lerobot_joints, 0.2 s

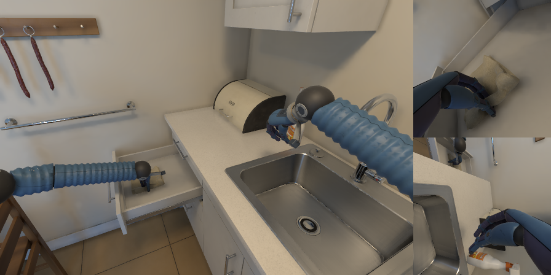R joints 110 43 -85 90 81 -59 -22, 909 -206 1088, 47 -24 -85, 45 89 0, 18, tips 15 25 144, 23 58 142, 6 58 142, -11 58 138. L joints 90 47 -104 81 47 -68 96, 893 433 638, 2 1 -100, -71 -71 -2, 24, tips 15 -24 145, 22 -62 141, 6 -65 141, -10 -64 138. Torso joints 245. Camera 241 -167 1457, 80 31 -51, 36 -93 0
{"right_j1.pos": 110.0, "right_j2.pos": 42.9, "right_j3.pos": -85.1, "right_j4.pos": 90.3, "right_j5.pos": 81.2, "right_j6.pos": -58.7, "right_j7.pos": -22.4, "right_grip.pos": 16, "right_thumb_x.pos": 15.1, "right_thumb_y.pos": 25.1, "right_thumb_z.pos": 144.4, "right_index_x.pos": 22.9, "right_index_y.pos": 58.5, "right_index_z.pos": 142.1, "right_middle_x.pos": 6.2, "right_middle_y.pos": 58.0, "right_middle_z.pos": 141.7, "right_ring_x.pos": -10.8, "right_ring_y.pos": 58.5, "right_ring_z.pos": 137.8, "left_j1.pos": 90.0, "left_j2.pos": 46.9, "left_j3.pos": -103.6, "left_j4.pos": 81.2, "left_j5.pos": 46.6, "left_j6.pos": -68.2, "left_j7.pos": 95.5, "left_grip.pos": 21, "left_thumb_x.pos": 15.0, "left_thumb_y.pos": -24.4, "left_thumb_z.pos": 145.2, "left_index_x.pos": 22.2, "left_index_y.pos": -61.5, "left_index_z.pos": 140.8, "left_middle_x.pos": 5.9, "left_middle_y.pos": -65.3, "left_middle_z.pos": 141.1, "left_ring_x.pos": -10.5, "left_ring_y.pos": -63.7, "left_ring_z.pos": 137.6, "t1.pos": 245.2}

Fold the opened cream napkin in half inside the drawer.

{"right_j1.pos": 110.0, "right_j2.pos": 42.9, "right_j3.pos": -85.1, "right_j4.pos": 90.2, "right_j5.pos": 81.2, "right_j6.pos": -58.7, "right_j7.pos": -22.4, "right_grip.pos": 15, "right_thumb_x.pos": 14.4, "right_thumb_y.pos": 24.6, "right_thumb_z.pos": 144.4, "right_index_x.pos": 22.9, "right_index_y.pos": 58.6, "right_index_z.pos": 142.1, "right_middle_x.pos": 6.2, "right_middle_y.pos": 57.9, "right_middle_z.pos": 141.7, "right_ring_x.pos": -10.8, "right_ring_y.pos": 58.3, "right_ring_z.pos": 137.3, "left_j1.pos": 89.9, "left_j2.pos": 46.8, "left_j3.pos": -103.6, "left_j4.pos": 80.8, "left_j5.pos": 46.4, "left_j6.pos": -68.0, "left_j7.pos": 95.4, "left_grip.pos": 9, "left_thumb_x.pos": 15.0, "left_thumb_y.pos": -34.5, "left_thumb_z.pos": 145.1, "left_index_x.pos": 22.2, "left_index_y.pos": -56.5, "left_index_z.pos": 140.7, "left_middle_x.pos": 5.9, "left_middle_y.pos": -60.3, "left_middle_z.pos": 141.1, "left_ring_x.pos": -10.5, "left_ring_y.pos": -59.2, "left_ring_z.pos": 137.6, "t1.pos": 245.0}
